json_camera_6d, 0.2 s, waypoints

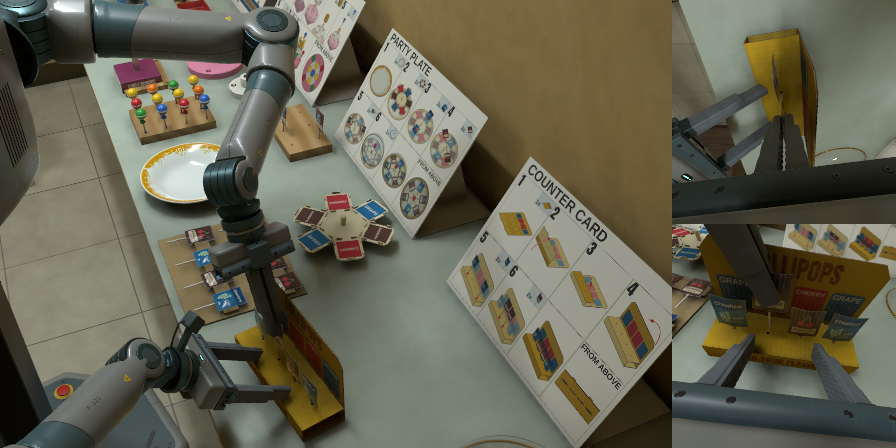R -115 252 1310, 68 17 71, 54 54 -64, 86. L -101 173 1302, 25 92 29, 84 -35 40, 5. Base. Camera 1091, -1 -76 -65
{"right": {"position": [-0.115, 0.252, 1.310], "rotation": [0.493, -0.824, -0.281, 0.540, 0.543, -0.643], "gripper": 0.086}, "left": {"position": [-0.101, 0.173, 1.302], "rotation": [-0.473, -0.141, 0.869, 0.844, -0.355, 0.402], "gripper": 0.005}, "base": [0.000, 0.000, 0.000]}

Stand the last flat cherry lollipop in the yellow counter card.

{"right": {"position": [-0.116, 0.256, 1.312], "rotation": [0.501, -0.822, -0.271, 0.539, 0.542, -0.645], "gripper": 0.086}, "left": {"position": [-0.101, 0.173, 1.304], "rotation": [-0.473, -0.141, 0.870, 0.844, -0.354, 0.402], "gripper": 0.000}, "base": [0.000, 0.000, 0.000]}
